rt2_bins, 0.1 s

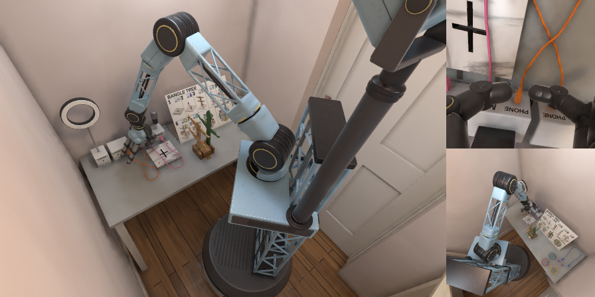R 692 -200 881, 7 -7 -99, 57 82 -1, 19, tips 0 -22 157, 30 110 169, 0 20 160, -30 110 169. Camera 182 620 1902, 6 -66 -74, -98 -16 7

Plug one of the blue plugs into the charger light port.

0 122 123 137 129 129 122 208 128 128 128 128 133 123 128 128 128 128 130 126
